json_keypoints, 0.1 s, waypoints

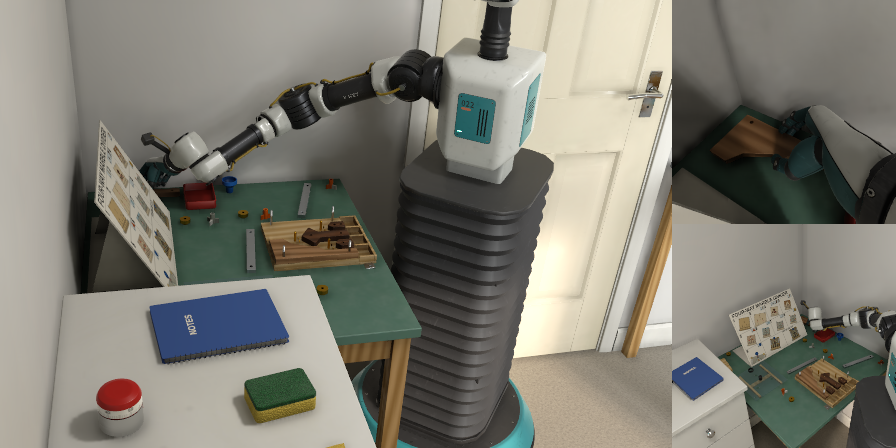R 294 -811 21, 39 -34 -86, -66 -75 0, 38, tips 16 28 123, 24 80 126, 6 83 126, -10 43 56, -22 41 51. Base. Camera 1699 440 978, -79 -38 -49, -46 89 6
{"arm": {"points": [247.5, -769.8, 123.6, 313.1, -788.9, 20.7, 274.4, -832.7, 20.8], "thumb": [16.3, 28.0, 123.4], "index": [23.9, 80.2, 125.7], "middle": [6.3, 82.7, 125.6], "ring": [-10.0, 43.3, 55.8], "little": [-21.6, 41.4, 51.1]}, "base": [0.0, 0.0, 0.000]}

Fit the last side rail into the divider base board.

{"arm": {"points": [247.9, -770.5, 123.0, 308.3, -794.0, 19.5, 278.7, -827.3, 19.4], "thumb": [16.2, 29.4, 122.9], "index": [23.5, 80.2, 125.7], "middle": [6.5, 81.3, 125.1], "ring": [-10.1, 43.6, 55.6], "little": [-20.9, 40.6, 51.5]}, "base": [-0.1, -0.5, 0.001]}
